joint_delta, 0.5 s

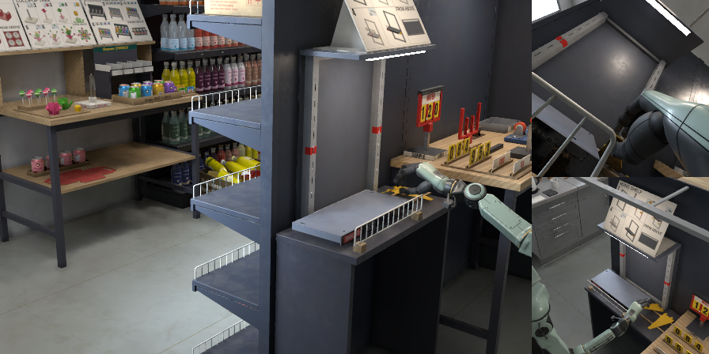R joints -57 8 103 54 -23 -50, 364 611 84, 23 83 -50, 13 49 86, 20, tips 20 37 149, 27 76 150, 5 75 150, -16 76 146. Torso joints 389. Base. Camera -1874 183 755, 88 37 -28, 39 -92 1

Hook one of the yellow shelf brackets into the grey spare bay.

R484605505212319780499t500501500i500500500r500500500 B500500500
